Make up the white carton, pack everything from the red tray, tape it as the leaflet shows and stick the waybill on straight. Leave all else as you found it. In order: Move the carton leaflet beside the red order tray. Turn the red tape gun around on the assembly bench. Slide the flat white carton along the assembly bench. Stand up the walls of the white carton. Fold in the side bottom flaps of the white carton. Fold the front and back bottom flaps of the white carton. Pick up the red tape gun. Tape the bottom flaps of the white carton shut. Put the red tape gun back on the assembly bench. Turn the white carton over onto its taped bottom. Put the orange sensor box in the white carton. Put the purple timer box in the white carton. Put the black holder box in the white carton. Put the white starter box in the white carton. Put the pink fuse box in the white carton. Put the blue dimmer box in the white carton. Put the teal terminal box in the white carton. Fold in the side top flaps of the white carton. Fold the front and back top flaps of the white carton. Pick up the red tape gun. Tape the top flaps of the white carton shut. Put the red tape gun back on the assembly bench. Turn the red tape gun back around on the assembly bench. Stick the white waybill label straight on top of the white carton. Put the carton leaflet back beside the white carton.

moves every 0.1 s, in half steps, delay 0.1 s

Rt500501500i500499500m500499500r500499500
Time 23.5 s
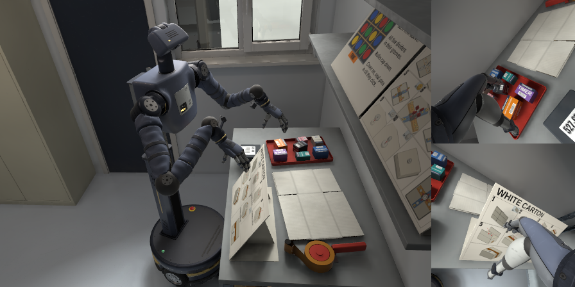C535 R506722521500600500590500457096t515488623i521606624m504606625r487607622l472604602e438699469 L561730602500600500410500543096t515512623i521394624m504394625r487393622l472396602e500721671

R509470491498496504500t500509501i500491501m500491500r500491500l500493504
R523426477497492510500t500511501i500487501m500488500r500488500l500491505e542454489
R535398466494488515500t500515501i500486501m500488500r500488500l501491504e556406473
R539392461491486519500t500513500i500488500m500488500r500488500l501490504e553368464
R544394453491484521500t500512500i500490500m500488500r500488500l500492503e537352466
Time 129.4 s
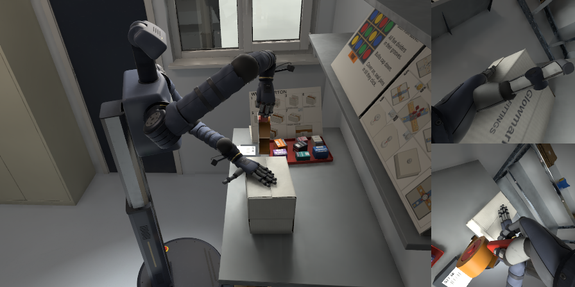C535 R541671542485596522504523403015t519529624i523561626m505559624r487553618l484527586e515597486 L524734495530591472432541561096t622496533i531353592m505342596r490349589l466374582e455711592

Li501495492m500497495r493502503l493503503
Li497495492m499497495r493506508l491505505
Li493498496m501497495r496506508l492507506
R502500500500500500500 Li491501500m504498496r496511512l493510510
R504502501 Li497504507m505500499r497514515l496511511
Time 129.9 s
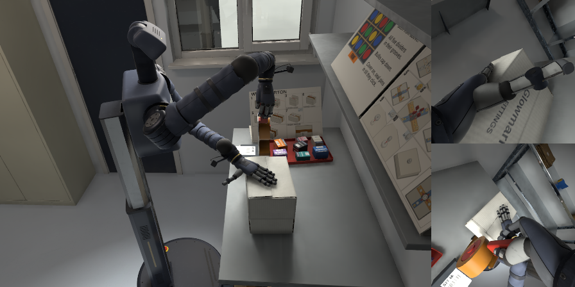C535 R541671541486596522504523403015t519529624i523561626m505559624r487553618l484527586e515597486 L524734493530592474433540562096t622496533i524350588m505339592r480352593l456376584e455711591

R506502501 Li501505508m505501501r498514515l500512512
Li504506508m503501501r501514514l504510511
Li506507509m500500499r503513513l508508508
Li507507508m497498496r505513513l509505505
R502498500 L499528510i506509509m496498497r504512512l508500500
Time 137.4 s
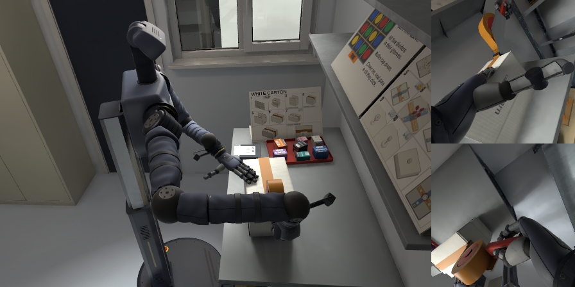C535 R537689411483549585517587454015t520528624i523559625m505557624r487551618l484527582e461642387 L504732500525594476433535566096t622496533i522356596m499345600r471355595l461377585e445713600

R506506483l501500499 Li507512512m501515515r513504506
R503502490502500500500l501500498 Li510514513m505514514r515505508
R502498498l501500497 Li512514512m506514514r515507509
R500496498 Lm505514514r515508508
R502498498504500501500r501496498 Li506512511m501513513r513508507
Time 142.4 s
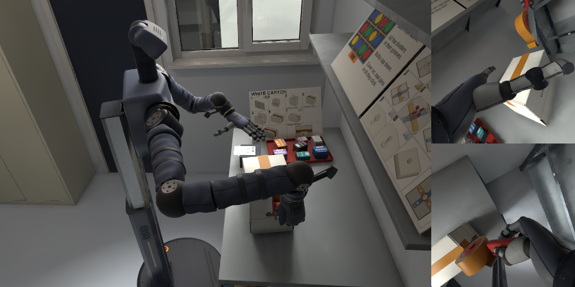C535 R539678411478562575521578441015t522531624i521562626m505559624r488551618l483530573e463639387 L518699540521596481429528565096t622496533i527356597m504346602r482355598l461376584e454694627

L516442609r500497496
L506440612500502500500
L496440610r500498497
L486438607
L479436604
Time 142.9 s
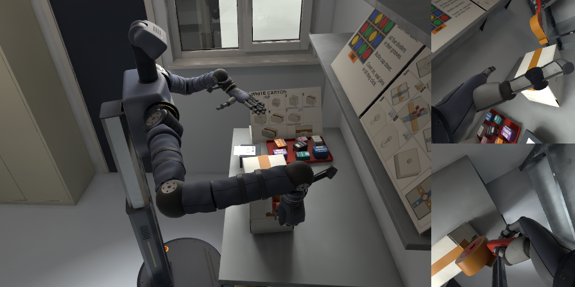C535 R538678412478563575521578441015t522531624i521562626m505559624r488551618l483530573e463639387 L519681572521596481430528565096t622496533i527356597m504346602r483355598l461376584e443676647

L475434604
L477436604
L482438607500502502500
L494438608
L504440609
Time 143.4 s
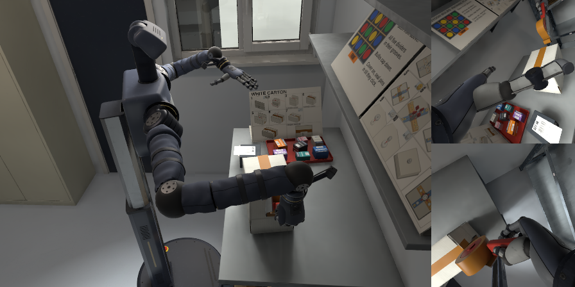C535 R538678411479563575521578441015t522531624i521562626m505559624r488551618l483530573e463639387 L515663600520596481430528566096t622496533i527356597m504346602r483356598l461376584e426658657

L507452590
L504476547
hold
hold
hold
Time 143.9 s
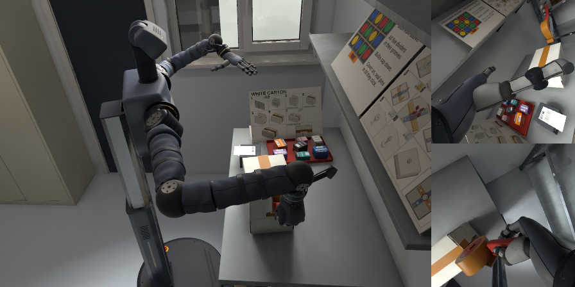C535 R538678411479563575521578441015t522531624i521562626m505559624r488551618l483530573e463639387 L516659609520596481430528566096t622496533i527356597m504346602r483356598l461376584e425655658

hold
hold
R498496502 L500502502
R496496501
hold
hold
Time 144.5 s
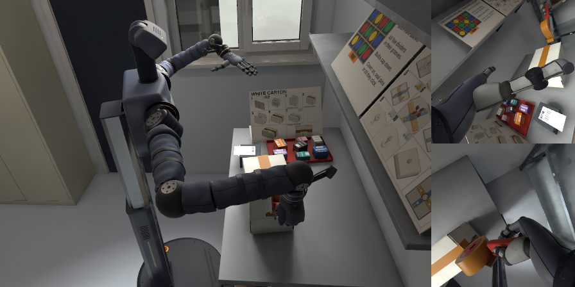C535 R538678412479563575521578441015t522531624i521562626m505559624r488551618l483530573e462639387 L516659609520596481430527566096t622496533i527356597m504346602r483356598l461376584e425655658

hold
hold
R502496502
R506496503500500498500
R510494503501498496500
R516492504501496496500
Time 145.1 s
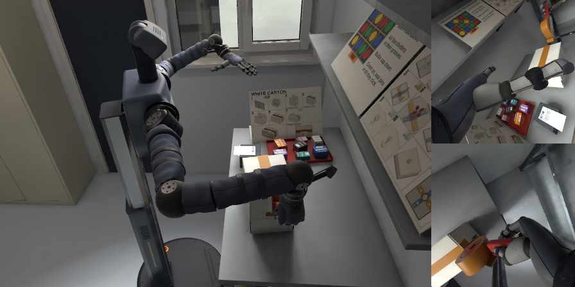C535 R539678412479563574522577440015t522531624i521562626m505559624r488551618l483530573e463638387 L516659609520596481430527566096t622496533i527356597m504346602r483356598l461376584e425655658

R519490507501494494500
R525490509499494492500
R529492512499494492500
R534490517499492490500
R540490521500490488500e527494510
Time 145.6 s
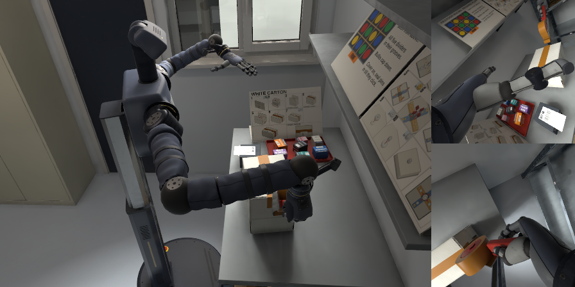C535 R546676414479567572531574440015t522531624i521562626m505559624r488551618l483530573e468636388 L516659609520596481430527566096t622496533i527356597m504346602r483356598l461376584e425655658

R545492528498488488500e533500510 Le504508499
R546494534498488486500e535504513 Le502504498
R549496541498486484500e535504511
R552496547498486482500e536510515 Le500502498
R554496553501484480500e538514517
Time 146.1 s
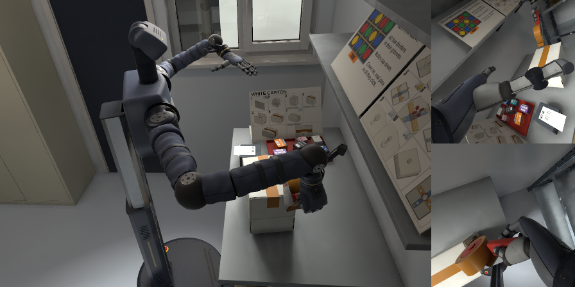C535 R558675422480572567546567442015t522531624i521562626m505559624r488551618l483530573e478637392 L516659609520596481430527566096t622496533i527356597m504346602r483356598l461376584e425656658

R553504559501484478500e536522517 Le500496500
R552504565499486476500e534528518
R548508569501486476500l500500499e532536520
R545510570501486474500l500500498e531546522
R540514568502488472500e525552521
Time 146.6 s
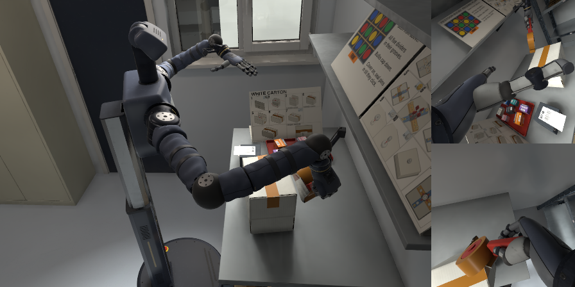C535 R572678439485576563567555449015t522531624i521562626m505559624r488551618l483530573e488645397 L516659609520596481430527566096t622496533i527356597m504346602r483356598l461376584e425656658

R536516565502492472500e518556520
R531514556504494472500e511564522
R526516548504496472500e503566521
R522518535504500472500e493570519
R516518520504504472500e488568519
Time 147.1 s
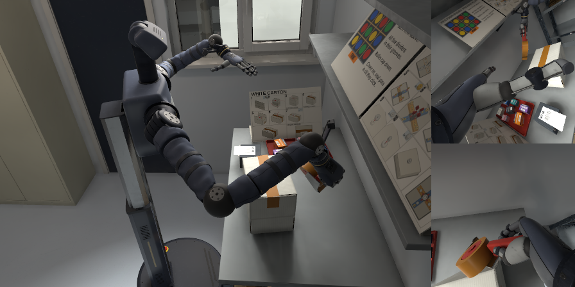C535 R582683454501579562581536454015t521531624i521562626m505559624r488551617l483530571e490662403 L516659609520596481430527566096t622496533i527356597m504346602r483355598l461376584e425656658

R512520504503508474500e476568515
R506522489503510476500e470562512
R501522478503512478500e463556507
R498520467501512480500e459550507
R495520459500514482500e457546507
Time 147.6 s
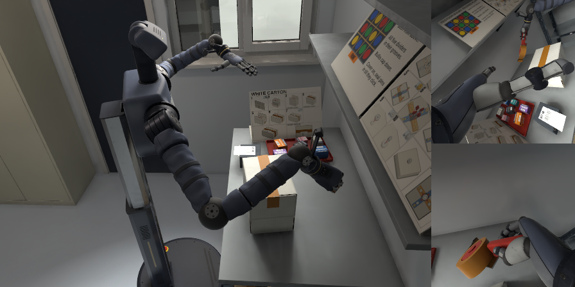C535 R585690452523576561583517447015t521531624i521562626m505559624r488551617l483530571e482678406 L516659609520596481430527566096t622496533i527356597m504346602r483355598l461376584e425656658

R490520454500514484500e455542504
R488520454500514486500e455538504
R486516452502514488500e457532505
R484516452501514490500e459528505
R484514456499512492500e461524503
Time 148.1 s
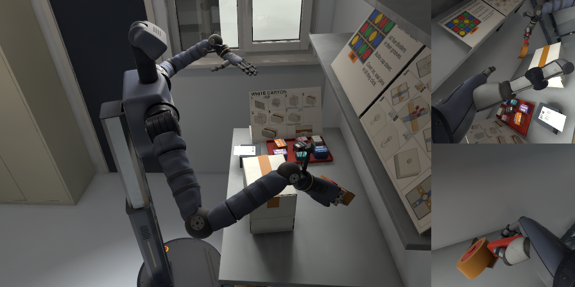C535 R583695439540573556577506437015t521531624i521562626m505559624r488551617l483530571e470687407 L516659609520596481430527566096t622496533i527356597m504346602r483355598l461376584e425656658

R485512460499510492500e465520504
R486510466501508492500e469516504
R487508472501508494500e475514505
R489504478501506496500
R494500487
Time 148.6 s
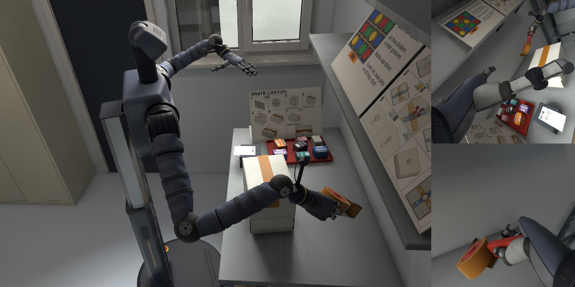C535 R580699430548571551572501431015t521531624i521562626m505559624r488551617l483530571e463691408 L516659609520596481430527566096t622496533i527356597m504346602r483355598l461376584e425656658

R497498496
hold
hold
R502530482
R507564463
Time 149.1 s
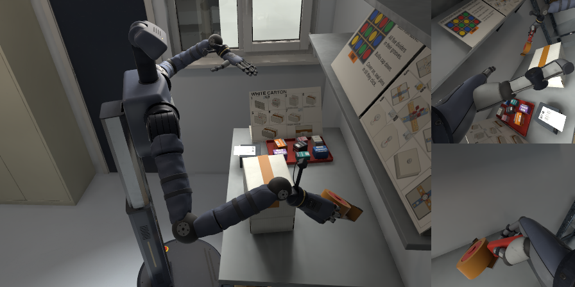C535 R580703426549571551572501430015t521531624i521562626m505558624r488551617l483530571e462691408 L516659609520596481430527566096t622496533i527356597m504346602r483355598l461376584e425656658

R508584453502502498500
R510580453
R508580455 L500500500
R507572459500500498500
R504542472
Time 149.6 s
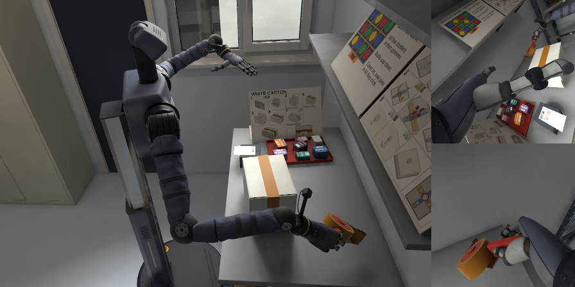C535 R583725414549571551571500430015t521531624i521562626m505558624r488551617l483530571e461694410 L516659609520596481430527566096t622496533i527356597m504346602r483355598l461376584e425656658

R499512490
hold
hold
hold
hold
R500530500t497526493i499490497m499498500r500504504l496513528
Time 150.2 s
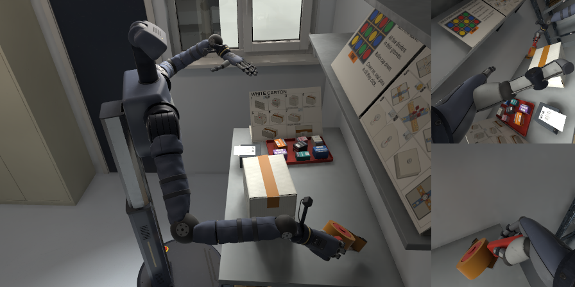C535 R583725414549571550571500430015t521530624i521561626m505558624r488551617l483530571e461694410 L516659609520596481430527566096t622496533i527356597m504346602r483355598l461376584e425656658

R498562500t499537486i499482493m499494498l489527538
R494574497t502549474i499474488m500489495
R493562495m500486493r500498500e501508508
R493562495m501483492r501493498l498504502e503504506
R493566495i501474489e507506507
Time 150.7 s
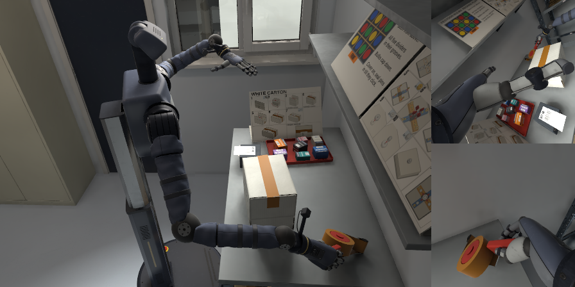C535 R582739413550570551571500430016t516532625i518562625m504562626r486557623l473556609e461697413 L516659609520596481430528566096t622496533i527356597m504346602r483355598l461376584e425656658

R494564497e511506509
R497564496t508549473r502491496e513504510
R497562496e517502506
R495560495e520498505
R496552498t508549472i495477490e522496505
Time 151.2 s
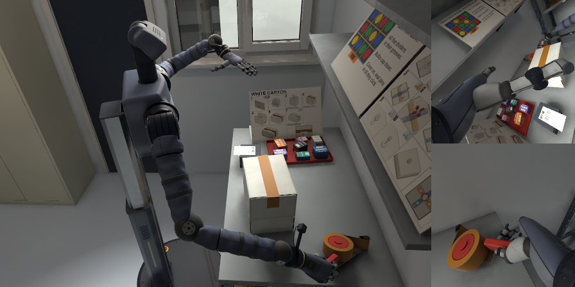C535 R581756412551569551571499430016t517531625i524560625m506563626r486558624l473556609e464697414 L516659609520596481430527566096t622496533i527356597m504346602r483355598l461376584e425656658

R500542498e524496505
R502528498i493476490m498484493r502490495e516500504
R502510498t502551472i488476489e508500503
Re504500502
Rt502548473i499475489r502489494l501498499
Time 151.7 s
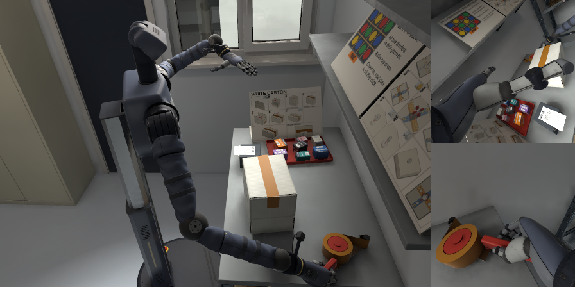C535 R580763412550569552572500430015t523532625i520562626m503561626r486557623l472556609e467697415 L516659609520596481430527566096t622496533i527356597m504346602r483355598l461376584e425656658

R503504494498500504500t501538483i500480493m502488495r502492496 L501504494498502500500t497506517i497515514m500522516r503521517l505508509
R503504492t500513496i501493498m501496498r501497499l500499500 L511532465486512498500t480514548i494545529m500552523r505543524l511523520
R503502492498502504500t500499500i502500500m500501500r500501500l500502501 L521564434474522497500t455519568i495543526
Rt500498500i501502500m499502500r500503500l499503500 L527580419468528496500t426514566
R502498498t499497500i500503500m499503500r500504500l500505500 L527580417468528496500t411498545r501508501
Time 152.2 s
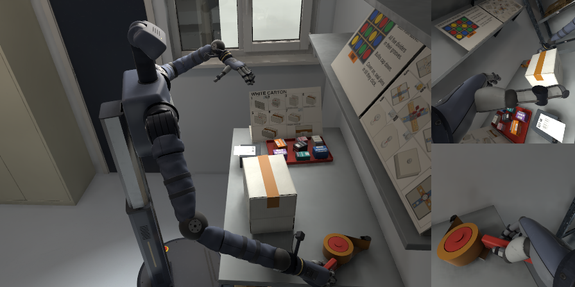C535 R580763412550570551572500430019t523530625i520563626m503563626r486558623l472557609e467697415 L519668599519593467438537569096t593513591i522397624m504395625r487395621l471397603e430667654

Rt500497500i500504500m500504500r500504500l500505500 L525580416468528496500t435492522m500505500r500505500l501502501
R500490498t496489499i500511500m500510500r500515498l500514500 L523580416468528496500r500503500
R500460500t494484499i501517500m501516500r501519498l500520500 L525580416468528496500t490495501m500501500l501501501
R498428502500498498500t494479499i501523499m501521499r501524499l500526500 L527582415468526496500t498490502i500503501m500500501
R492412503499490494500t496477499i501525499m501521500r502525500l501523498 L527582415468526496500t499498500i500500499l500498499
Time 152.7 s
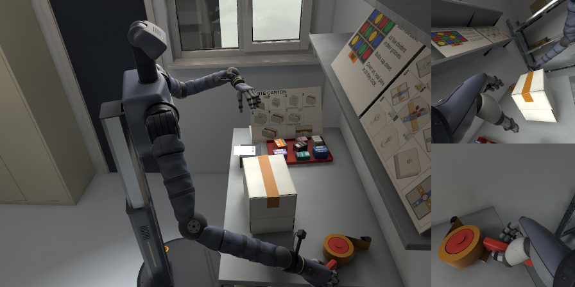C535 R581757411550571550571500430046t519516625i520578626m503577626r486576622l471576610e463697414 L525689575509578438458560569090t515506625i521402626m504401625r488401621l472400604e441691637

R483414510498482488500t498482499i501517499m500518499r501519500l501516496 L523578418470526496500t500496501i500502500m500503500l500501501
R478440515500478486500i500508500l501510496e474452448 L518560436476522495500t500489502i500506501m500506500
R478472515500476486500t499496500i500501500e482466465 L514542453484514496500t500502499i500499500m500499499
R480486514498478486500m500502500 L513532465488510498500m500498500
R482486514498480486500 L510532469488510498500t500508498i500495499
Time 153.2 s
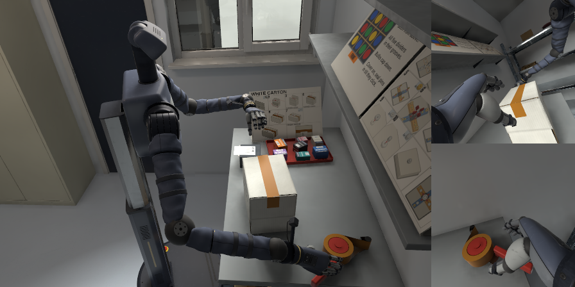C535 R575741414548566558582489444088t515495624i521598625m504598625r487599622l472598605e456689405 L530705556497561421473576559083t515501625i521404626m504402625r488401621l472401605e451701619

R480484516498476486500 L510530471488510498500
R469478522497464477500 L507518481
R456472529496452469500 L501506492498502500500
R452466532497446463500
R452464532495446463500
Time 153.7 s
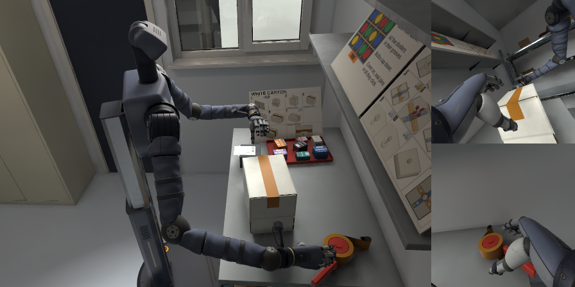C535 R566734421539558572592468476088t515495624i521598625m504599625r487599622l472599605e452701416 L531709552493556418477579556088t515505625i521402625m504401625r488401621l472401605e455703614

R453466532495446463500
R455466533494446465500
R455466533494444465500 L502500500
R453466532494444465500
R453466534494444467500
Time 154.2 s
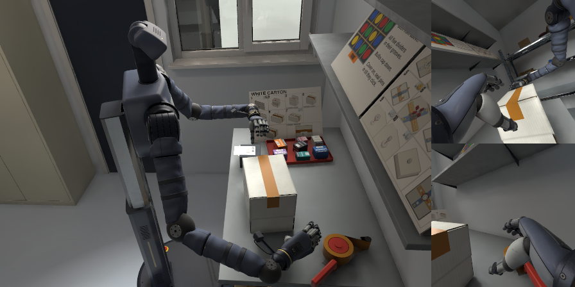C535 R553725430519552583576438521088t515495624i521598625m504599625r487599622l472599605e458701417 L532709552494556418477579556088t515505625i521402625m504401625r488401621l472401605e455703614

R453466534494444467500e538480487
R455466535494444467500e537476483
R455466535494446467500e534478488
R453464536494446467500e531484494
R455468535494448469500
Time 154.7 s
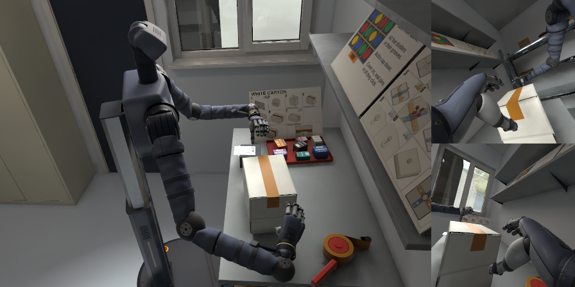C535 R541716439498554584539423550088t515495624i521598625m504599625r487599622l472599605e466697415 L532709552494556418477579556088t515505625i521402625m504401625r488401621l472401605e455703614

R473480521494466481500
R491494507497486494500
hold
hold
R500500500
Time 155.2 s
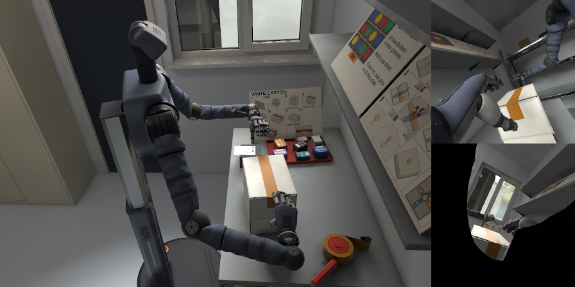C535 R536713442488557581519421558088t515495624i521598625m504599625r487599622l472599605e469696415 L532709552494556418477579556088t515505625i521402625m504401625r488401621l472401605e455703614

hold
R500502502 L500504502
R500514500e500514498 L500514500e501510506
R500528500e500530498 L500528500e501526508
R500542500e500542500 L500540500e501540504
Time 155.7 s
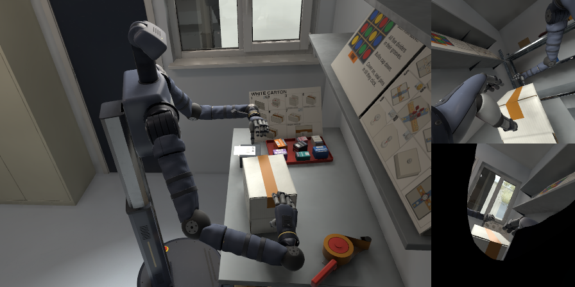C535 R536715442487557581519421558088t515495624i521598625m504599625r487599622l472599605e469699414 L531712552493557418477579556088t515505625i521402625m504401625r488401621l472401605e455705615

R500552500e502544502 L500550500e500544498
R500552500e502544502 L500552500e501544496
R500544500e502542500 L500546500e500542498
R500540500e500542500 L500540500e500542500
R500542500e500542500 L498542500e500542500
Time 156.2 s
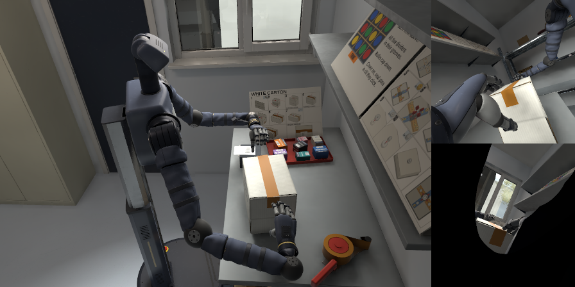C535 R536728442487557581519421558088t515495624i521598625m504599625r487599622l472599605e469710415 L532724552494556418477579556088t515505625i521402625m504401625r488401621l472401605e455717614

R500540500e500542500 L500540500e500542500
R500540502e500542500 L500540500e500542500
R500540502e498542500 L500540500e502542500
R500542500e500542500 L498542500e500542500
R498536500e498540498 L500536500e502540502
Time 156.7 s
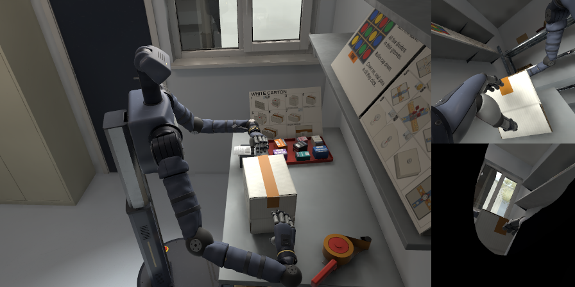C535 R536739442487557581519421558088t515495624i521598625m504599625r487599622l472599605e469721415 L531735552493556418477579556088t515505625i521402625m504401625r488401621l472401605e455728614

R500522500e497534496 L500522500e501534504
R500508500
hold
R498500500
hold
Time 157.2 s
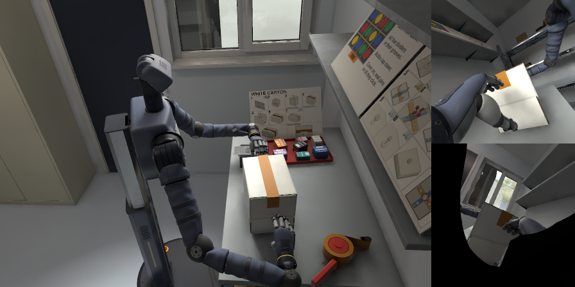C535 R536743442487557581519421558088t515495624i521598625m504599625r487599622l472599605e469726414 L531739552494556418477579556088t515505625i521402625m504401625r488401621l472401605e455732615

hold
R498502528 L505514480500502500500
R495502554500502502500 L507524463
R495502558 L506520456500502500500
R496500548 L503512462
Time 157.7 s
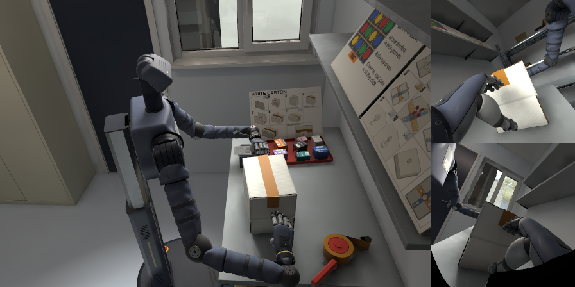C535 R535743449487557581520421558088t515495624i521598625m504599625r487599622l472599605e465729417 L532742547493556418477579556088t515505625i521402625m504401625r488401621l472401605e457734611

R497500538 L502506466
R498500530 L502502472
R499502520 L501502480
Ri501505499
Ri501507499 L498508484504502501500i499494499
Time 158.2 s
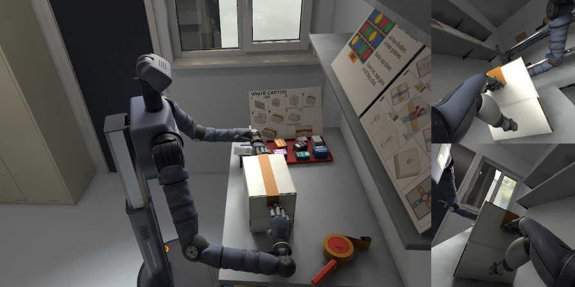C535 R535742455488555583520420556085t515495624i520593626m504597625r487599622l472599605e464731419 L533742542493555417477580555085t515505625i522406626m504403625r488401621l472401605e458734608

Ri501508499
R498502516496498503500i501509499m500503500 L498500484505502505500i499493499m500497500
R494472515498500518500i501510498 L496470483504502519500i499492499
R490442517500502532500i501512498 L494440483500500534500i499490498
R484436516500504544500i502515497m500505500 L490434483496500544500i500487497
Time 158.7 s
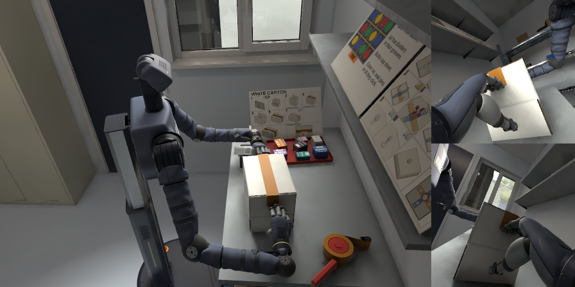C535 R535738456484553584528421555083t515495624i520591627m504596625r487599622l472599605e462730417 L533738542488553416470579554083t515505625i520409627m504404625r488401621l472401605e458734610

R482450516502504551500i502516496e471482472 L486448482496500550500i500485496m500495499e501488520
R482468516501504553500i502517496m500505500 L486466480497500552500i501483496m500494500
R484482516501504553500i502517496 L490478481497500552500i501483496
R486488518501504553500i502516496m500504500 L490486481497500552500i502483496m500494500
R483488520501504553500i501515495 L489486478497502552500i502482495
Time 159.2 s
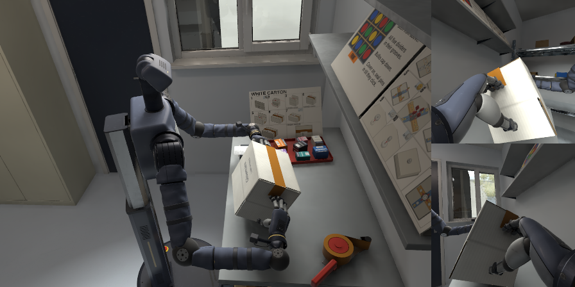C535 R531726456469537588563439548089t515495624i521598626m504600625r487599622l472599605e454727411 L531727542470538412436560548086t515505625i520406626m504402625r488401621l472401605e456732615

R483492520499504552500 L487488478497502552500
R485496520499504552500i501510496m500499500 L489492476499500552500i503484495
R489498521499502552500i501507497e478472471 L493496477501500553500m500499500
R489500521497502552500i501503499m499498500 L495498477504502551500e509480523
R489500521497502552500i501500501m499498501 L495498479504504551500i503493498m500501500
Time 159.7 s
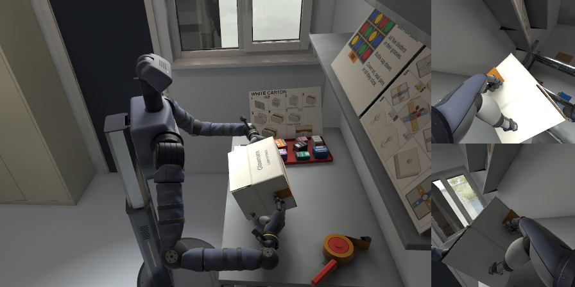C535 R529723457465516592589474538094t515495624i521608622m504601625r487599622l472599605e446721406 L530724541462517409413525541094t515505625i520394623m504398625r488401621l472401605e453730620

R489498521499500552500i501497502 L493496479501504553500i503497500m500502501
R489498521499500552500i501494502m500499500 L491496479501504553500i503500501m500503501
R489496521499500552500i501492503 L491496479501504553500i502504502m500503501
R491498521499500552500i501492503m501500500 L495496479502504551500i502505502m500503501
R493500519499500552500i501493502e506450467 L499498480504504551500i502506502m500503501
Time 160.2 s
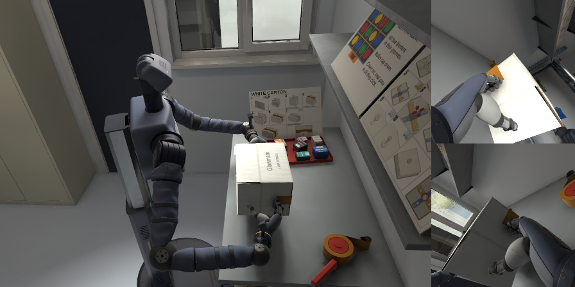C535 R528722459472496596593522528090t515495624i521602625m504599625r487599622l472599605e440712399 L531723540464497407409478536092t515505625i521394624m504401625r488401621l472401605e453725627

R498502518499498552500i501494501e514452470 L503500478503504553500i502506502
R502504518499498552500e517466480 L505502478503504553500i501506502
R504502519499500552500e520468482 L507502479504506551500i500506501
R504502519501502553500e525456477 L507502481504506551500
R504504519501502553500m499501500 L507502479505504553500i499505500
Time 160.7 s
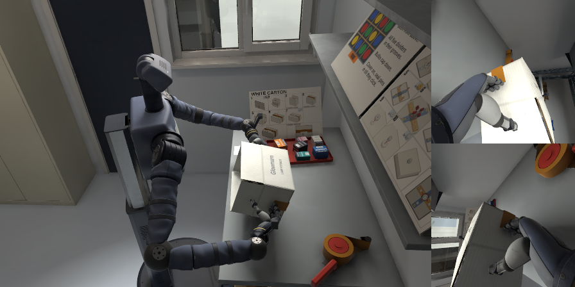C535 R530724460484486598574563522086t515495624i521594626m504598625r487599622l472599605e441701393 L535724540472486405428437530088t515505625i523401625m504404625r488401621l472401605e459716632

R506506519501500553500i500504500 L507504479505504553500m501498500e543466497
R508508517501500553500i500504499e542460485 L511506479505504553500i499503500m501497500
R512510518499500552500i500504499e546466490 L513510477505506553500m501496500
R512512516501500553500i500503499e551468493 L515512478506506551500i499502501m501495501
R514514516501500553500m501499501e551480498 L515514478506504551500i498502501m501495501
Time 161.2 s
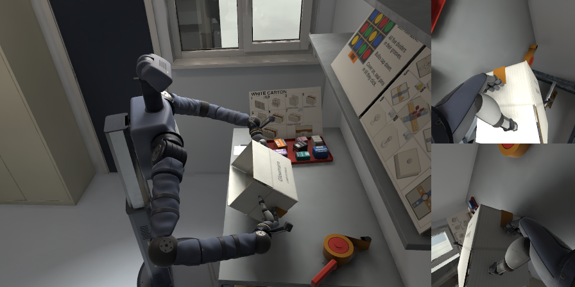C535 R534726461496484599542589517089t515495624i521598625m503600624r487599622l472599605e451690388 L539727539481484403461411523087t515505625i522402625m504404625r488401621l472401605e469707631

R514520516501500553500m501498501e548496504 L517522476505504553500
R514528514503500553500i501502500e553506509 L519530476505506553500m501495501
R516534514503500553500m501497502e555514513 L519534474505506553500
R518534514504500551500i500501500m501496502e548534520 L519534474506506551500
R514540514502500545500e537556527 L515542476505504543500m501496501
